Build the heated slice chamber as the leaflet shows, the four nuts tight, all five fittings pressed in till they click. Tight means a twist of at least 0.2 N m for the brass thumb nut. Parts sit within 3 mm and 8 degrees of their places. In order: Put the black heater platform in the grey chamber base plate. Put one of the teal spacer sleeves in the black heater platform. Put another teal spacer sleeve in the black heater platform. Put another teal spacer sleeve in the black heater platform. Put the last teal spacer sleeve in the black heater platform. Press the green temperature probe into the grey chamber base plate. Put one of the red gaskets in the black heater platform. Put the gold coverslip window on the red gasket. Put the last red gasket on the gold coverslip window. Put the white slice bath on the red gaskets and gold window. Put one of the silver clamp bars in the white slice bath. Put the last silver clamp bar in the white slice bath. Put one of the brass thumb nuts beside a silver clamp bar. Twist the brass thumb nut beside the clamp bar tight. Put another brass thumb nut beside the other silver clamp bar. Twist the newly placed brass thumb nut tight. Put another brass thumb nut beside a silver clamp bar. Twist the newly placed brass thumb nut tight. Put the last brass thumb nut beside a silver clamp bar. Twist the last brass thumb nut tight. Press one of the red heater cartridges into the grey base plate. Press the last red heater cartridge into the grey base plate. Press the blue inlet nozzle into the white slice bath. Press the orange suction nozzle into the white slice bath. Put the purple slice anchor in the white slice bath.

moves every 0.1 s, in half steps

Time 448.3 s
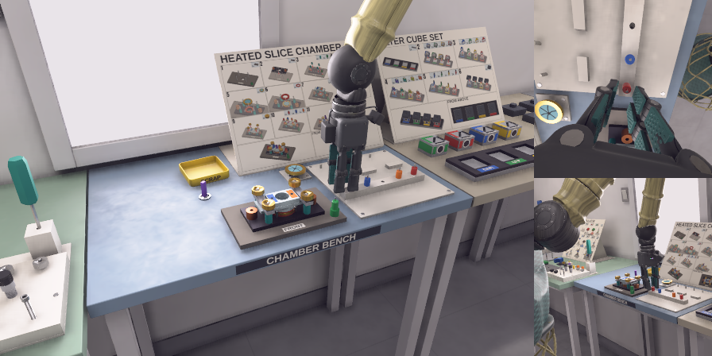C529 R536603428500600500516500401026e593439432

Re505504504
hold
R500500500500500500474
hold
hold
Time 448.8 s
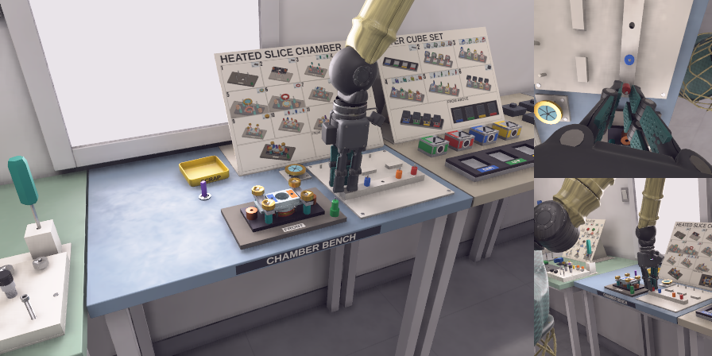C529 R536604428500600500517501401014e593439433

hold
hold
hold
R498486499
R498470499
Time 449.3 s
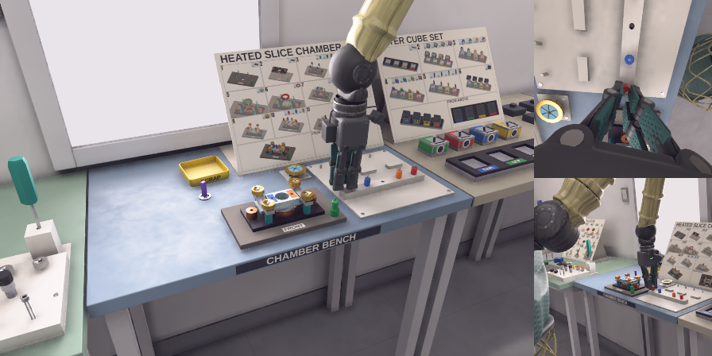C529 R536602428500600501516501401012e594439432

R498454496500498500500
R494446495500494500500
R474442487500492500500
R452446477498492499500e512490491
R429462467498492499500e474498495
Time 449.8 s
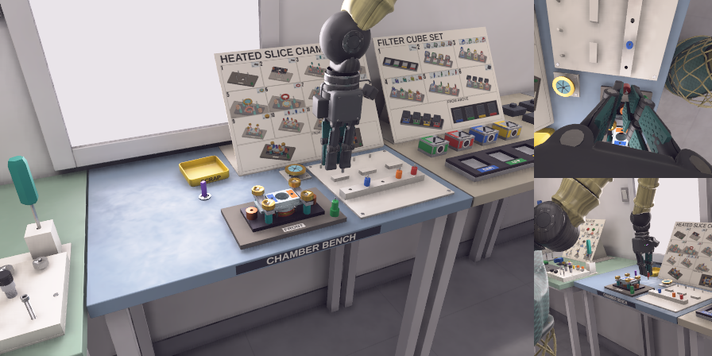C529 R529588424500600500522500402012e602434429

R416482462500492500500e441502494
R413496459500492500500
R410498459499492502500
R411498458499492502500
R411500458499492502500e426512490
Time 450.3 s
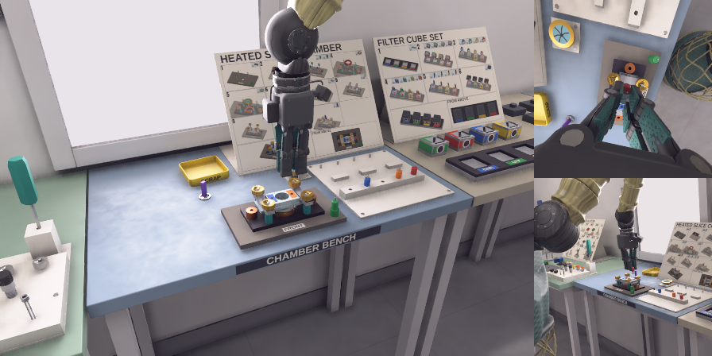C529 R506586413501600500529500404012e582435426

R411500458499492502500e428516492
R411502461499492502500e430518488
R420512463500492503500e429520487
R435524469500494503500
R461532482499496502500
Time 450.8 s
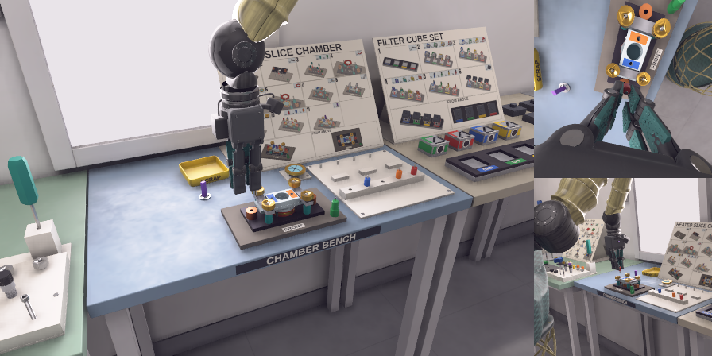C529 R485590404500600500536500407012e563440422

R485536493499496502500
R498530499
R503518500
R500506500
R500502500
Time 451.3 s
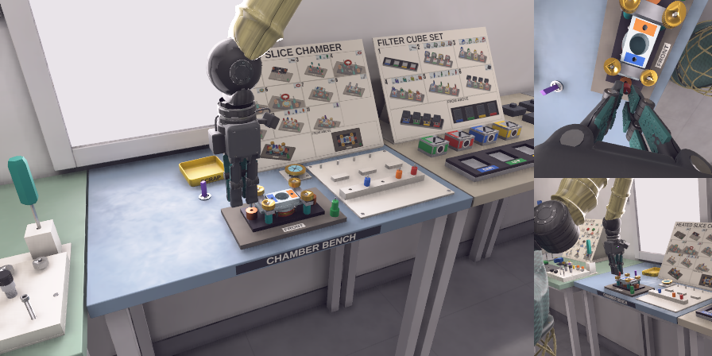C529 R484595403499600500537500407012e557443422

hold
hold
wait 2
R500502500
R500506500
R501508498
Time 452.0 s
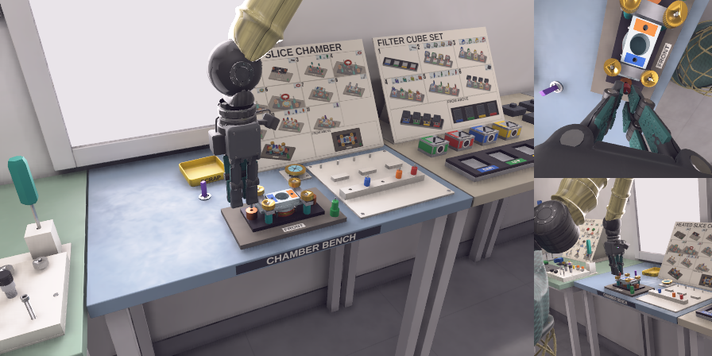C529 R484596403500600500537500407012e557443422

R501510498
R500512500
R500514500
R500510500
hold
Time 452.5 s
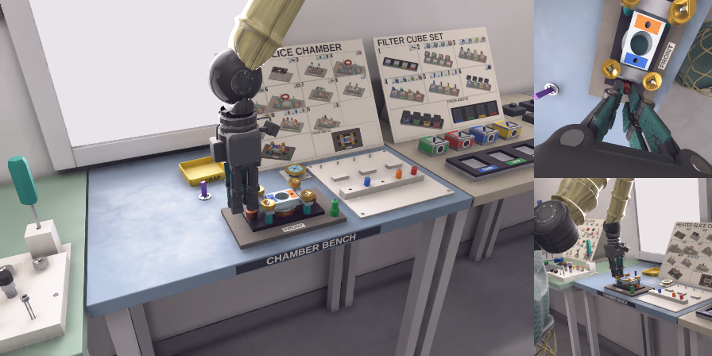C529 R485599403500600500537500407012e554445422

hold
R498506499
R498512499
R500514500
R500514500
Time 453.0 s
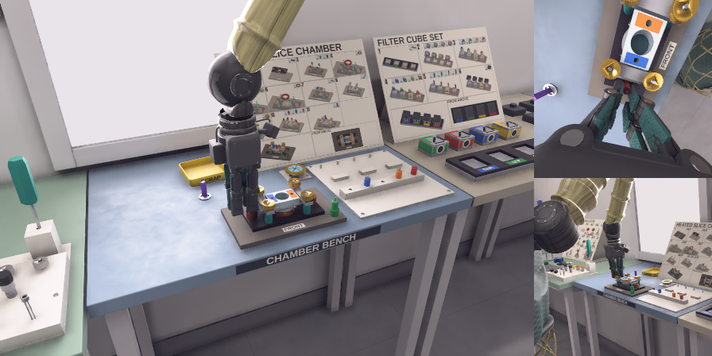C529 R484600403500600500537500407011e553445421

R500516500
hold
hold
R500504500
R501494498e512500507
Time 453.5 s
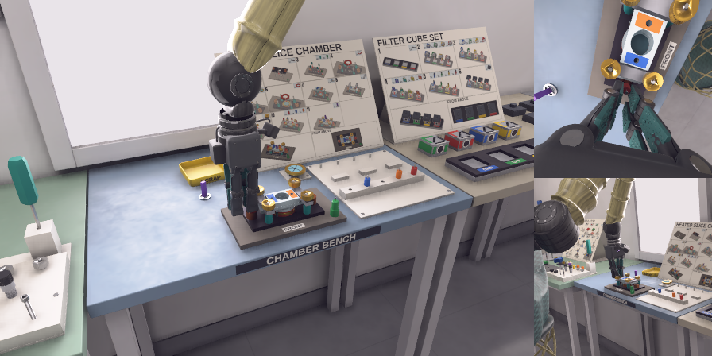C529 R484600403500600500537500407012e553445421

R501492498e511500506
hold
hold
R500492500500500500510
hold
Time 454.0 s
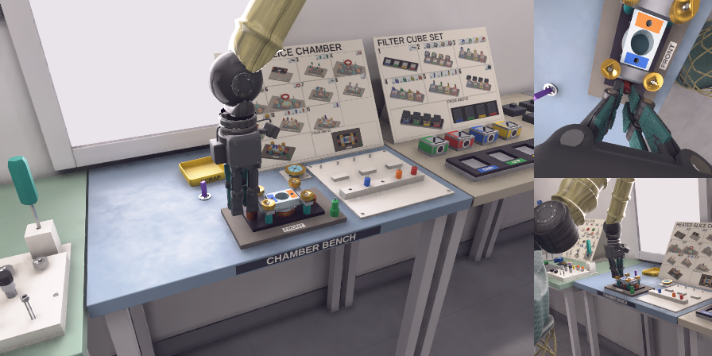C529 R484600403499600500537500407016e554445422

hold
hold
hold
hold
hold
R500476497
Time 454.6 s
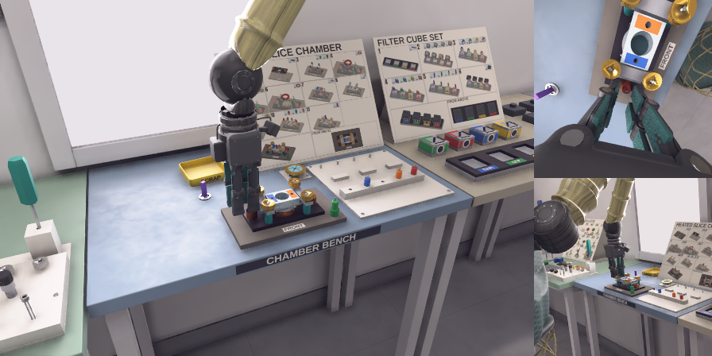C529 R485599403499600500537500407022e555445422

R503452500
R522440507
R548448517500502500504
R572470528e582478519
R588490536500502497500e583488524
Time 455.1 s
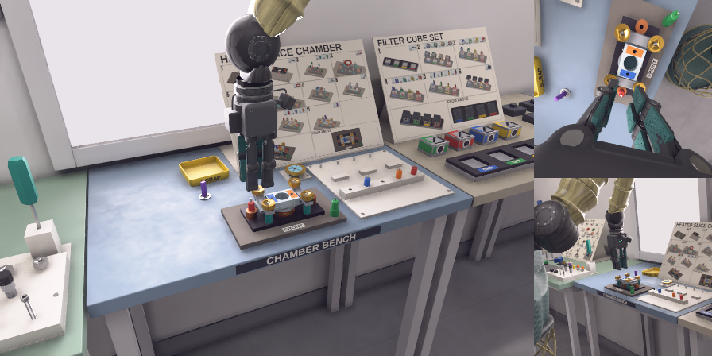C529 R493587407499600500536500407026e571437424

R596502540e584492523
R597504538e583492517
R599504540501502498500e584492516
R599504540e587494512
R597504541501502498500e588496511
